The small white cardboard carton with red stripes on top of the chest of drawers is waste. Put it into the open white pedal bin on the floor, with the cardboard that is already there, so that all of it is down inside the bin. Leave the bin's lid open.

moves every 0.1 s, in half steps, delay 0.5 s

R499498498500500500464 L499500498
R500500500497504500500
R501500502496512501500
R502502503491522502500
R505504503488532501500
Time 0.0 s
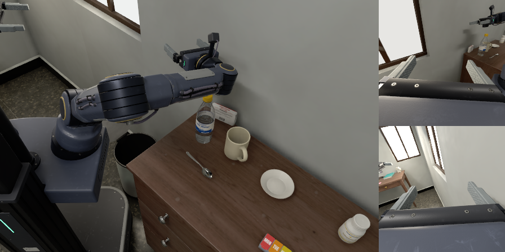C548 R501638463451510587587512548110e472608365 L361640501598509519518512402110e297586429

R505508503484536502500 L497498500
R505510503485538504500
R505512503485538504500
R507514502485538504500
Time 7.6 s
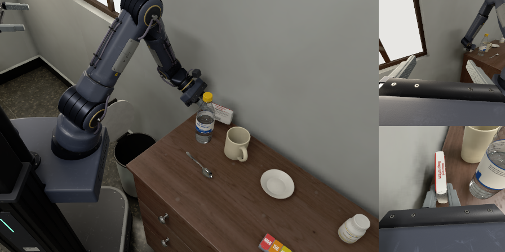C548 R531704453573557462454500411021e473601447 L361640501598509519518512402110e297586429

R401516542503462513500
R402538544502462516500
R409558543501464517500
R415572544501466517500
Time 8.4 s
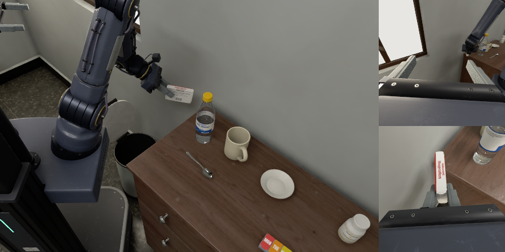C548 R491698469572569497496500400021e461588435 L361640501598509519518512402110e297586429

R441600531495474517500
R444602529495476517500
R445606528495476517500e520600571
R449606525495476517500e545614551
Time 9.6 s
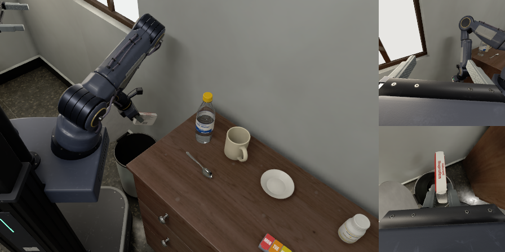C548 R453760489537591521550500414021e472638479 L361640501598509519518512402110e297586429

R478614504486486518500
R481612502485488517500
R484600500487490515500
R487588500488492514500
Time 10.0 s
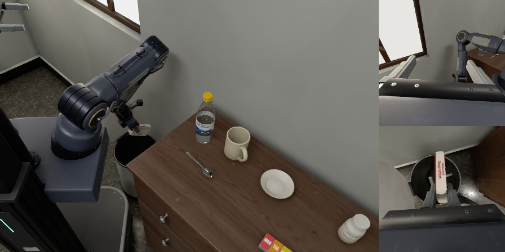C548 R445784492523596518561500421021e475660482 L361640501598509519518512402110e297586429

R493568501490494510500
R496546501495496507500
R497522500498496504500
R499506498
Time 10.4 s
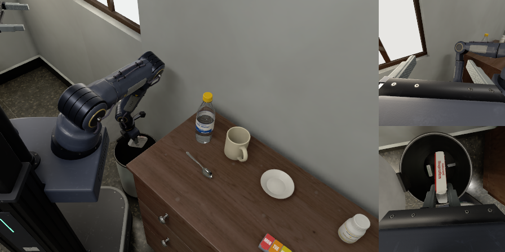C548 R441810493508599508569500428021e468681483 L361640501598509519518512402110e297586429

hold
hold
hold
R500502497e492502506 L500504497e501506502
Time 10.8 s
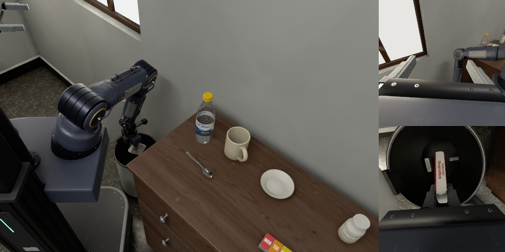C548 R440821493503600503572500430021e463688484 L361640501598509519518512402110e297586429

R502512499e492510506 L500512497e501514502
R500522500e495522504 L500522497e498524501
R500530500e500532500 L499530498e498534501
R499538498e500540500 L499538498e500540503
R499546498e497548500 L500546497e501544504
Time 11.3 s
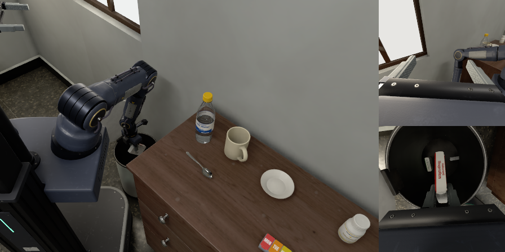C548 R439821493502600503572500430021e463689484 L361640501598509519518512402110e297586429

R500550500e496550498 L500550497e501544507
R500548500e497550500 L500550497e501546507
R502546499e499548498 L499548498e499546506
R500540500e500542500 L499540498e498544501
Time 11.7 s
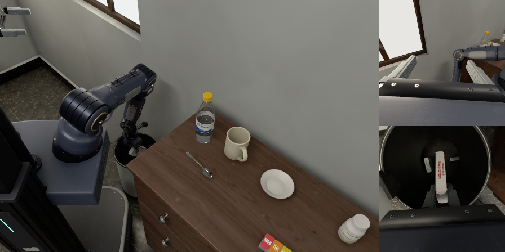C548 R440827493502600503572500431021e462692484 L361645501598509519518512402110e297590429

R500540500e500542500 L499540498e498542501
R500538500e498540501 L500538497e500542500
R499540498e498542501 L500542497e501542502
R499540498e500542500 L500540497e501542502
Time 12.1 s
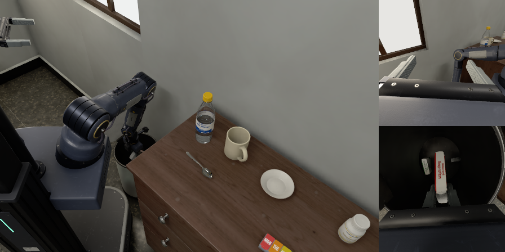C548 R440838493502600503572500431021e461705484 L361657501598509519518512402110e297601430

R499540498e500542500 L499538498e501542502
R502542499e500544500 L499542498e500544503
R502540499e500542500 L502542499e500544503
R500540500e500542500 L502542499e500544500
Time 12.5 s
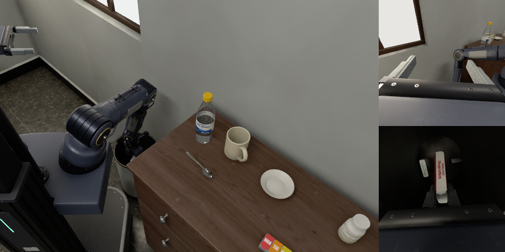C548 R440846493502600503572500430021e461712484 L361664501598509519518512402110e297608430

R500540500e498542501 L500540497e500544500
R500544500e498546501 L499544498e500544503
R500542500e500544500 L499542498e501544502
R499540498e500542500 L499540498e500542500
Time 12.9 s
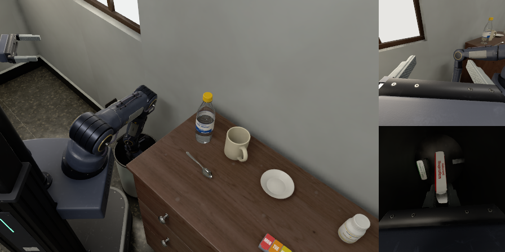C548 R440855493502600503572500431021e461720484 L361673501598509519518512402110e297616430

R499540498e500544500 L500540497e500544500
R500542500e500544500 L500542497e498544501
R500542500e498544501 L500542497e500542503
R502540499e498542501 L499540498e501542502
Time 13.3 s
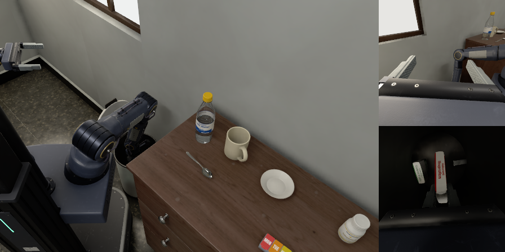C548 R440864493502600503572500430021e461729484 L361682501598509519518512402110e297626430

R499540498e500542500 L500540500e501544502
R500542500e500544500 L499542498e498544501
R500542500e500544500 L500542497e498544501
R500538500e500540500 L500538497e500542500
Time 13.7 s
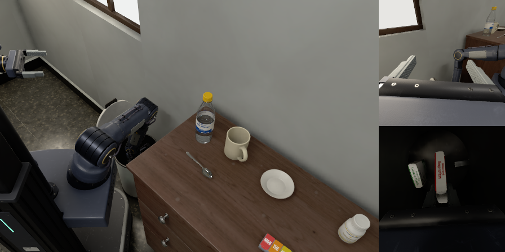C548 R440872493502600503572500430021e461738484 L361691501598509519518512402110e297635430

R500530500e502532503 L502530499e502540496
R500522500e502526503 L499522498e501534494
R500512500e501514502 L499512498e500520497
Re500506500
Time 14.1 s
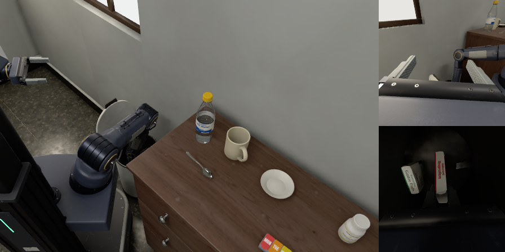C548 R440881493502600503572500430021e461747484 L361700501598509519518512402110e297643430

hold
hold
R502500499500500500526
hold
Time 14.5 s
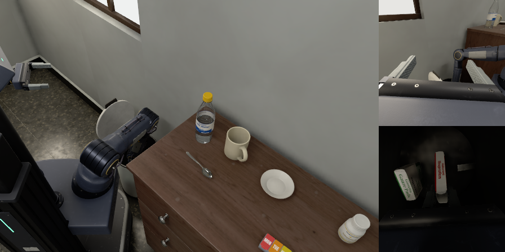C548 R440887493502600503572500430021e462754485 L361706501598509519518512402110e297652429

hold
hold
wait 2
R499488498
R500464500502500499500
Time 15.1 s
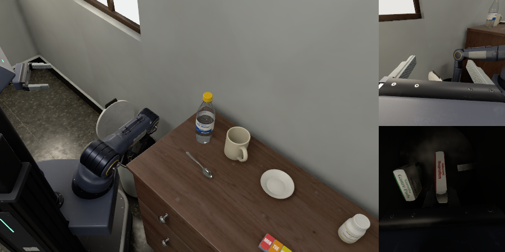C548 R440888493502600503572500431032e462755484 L361706501598509519518512402110e297652429

R502434503
R504410505502502496500
R502396503503502495500
R501390502503500495500
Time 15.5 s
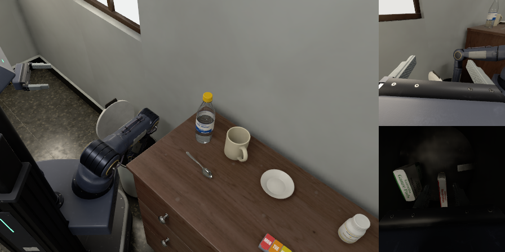C548 R440887493502600503572500431047e462754485 L361706501598509519518512402110e297652429

R501390502506500495500
R500392500507500492500
R499390498508500491500
R498390497510500490500
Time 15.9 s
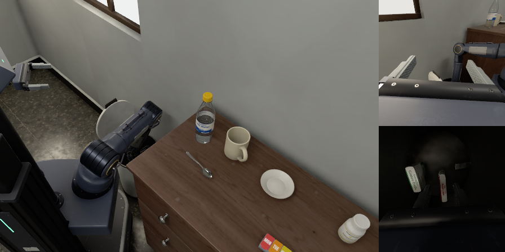C548 R440873494504600504571500430047e466744485 L361706501598509519518512402110e297652429

R496392495511500489500
R495392494513500485500
R491394492518500481500
R489394489521500478500
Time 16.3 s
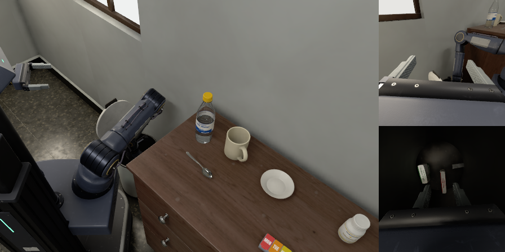C548 R440850494509599509571500430047e470725485 L361706501598509519518512402110e297652429

R487398487524500476500
R485406484526500475500
R484422482526500475500
R485436484524500476500
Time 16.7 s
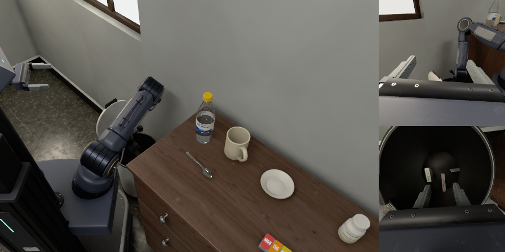C548 R439828493518597518572500430047e469706481 L361706501598509519518512402110e297652429

R487450487520502480500
R490466490515502483500
R494478492509500488500
R496490495505500493500
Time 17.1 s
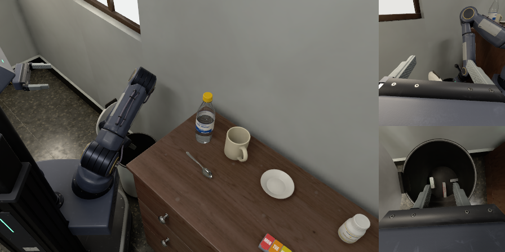C548 R436806490535587536572500430047e460692480 L361706501598509519518512402110e297652429

hold
hold
hold
hold
